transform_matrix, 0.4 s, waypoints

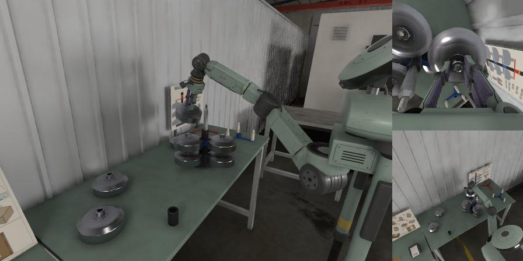R 886 -168 309, 36 -20 -91, 79 -46 41, 28. Base. Camera 266 798 568, 49 -81 -33, -85 -52 2
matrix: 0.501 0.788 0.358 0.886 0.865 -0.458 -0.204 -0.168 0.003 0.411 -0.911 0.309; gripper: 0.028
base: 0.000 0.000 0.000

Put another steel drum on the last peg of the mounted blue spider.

matrix: 0.503 0.785 0.362 0.822 0.864 -0.458 -0.208 -0.228 0.002 0.418 -0.909 0.283; gripper: 0.015
